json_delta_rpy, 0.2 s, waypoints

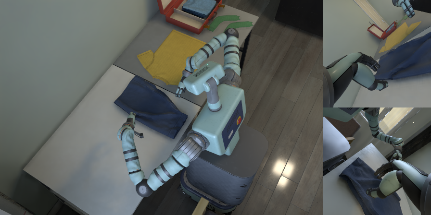R 343 -105 276, 3 26 -97, 9 96 26, 39, tips 12 14 104, 18 66 105, 3 66 105. L 483 196 283, 17 -30 -94, -47 81 -35, 39, tips 12 -13 105, 18 -65 105, 4 -65 105. Base. Camera -220 842 1955, 31 -41 -86, -85 -53 -6

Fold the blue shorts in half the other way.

{"right": {"position": {"x": 2.6, "y": -0.1, "z": -0.9}, "rotation": {"roll": 0.0, "pitch": 0.1, "yaw": 0.0}, "thumb": {"thumb_x": 0.1, "thumb_y": -0.3, "thumb_z": 0.0}, "index": {"index_x": 0.0, "index_y": 0.2, "index_z": 0.0}, "middle": {"middle_x": 0.0, "middle_y": 0.1, "middle_z": 0.0}}, "left": {"position": {"x": 2.7, "y": -0.1, "z": -1.4}, "rotation": {"roll": 0.0, "pitch": 0.2, "yaw": 0.0}, "thumb": {"thumb_x": 0.1, "thumb_y": 0.2, "thumb_z": 0.0}, "index": {"index_x": 0.0, "index_y": 0.4, "index_z": 0.0}, "middle": {"middle_x": 0.0, "middle_y": -0.1, "middle_z": 0.0}}, "base": {"forward": -17.0, "left": 0.0, "turn_left": 0.0}}
